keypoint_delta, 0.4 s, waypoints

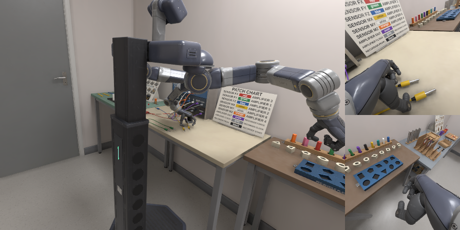R 509 248 552, 2 90 44, 90 18 -40, 10, tips 17 29 106, 18 65 108, 6 43 74, -10 40 66, -21 39 59. L 146 480 1249, 18 91 -38, -98 12 -17, 34, tips 15 -13 111, 15 -80 111, 6 -44 74, -10 -40 66, -21 -39 60. Base. Camera 496, 2 30 95, 100 -6 0

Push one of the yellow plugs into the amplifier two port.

R500500500504501498496499502t500500500i500500500m500500500r500500499l499500500 L521510503480496500461507490t501492496i501508496m500500500r500500500l500500500 B500500500
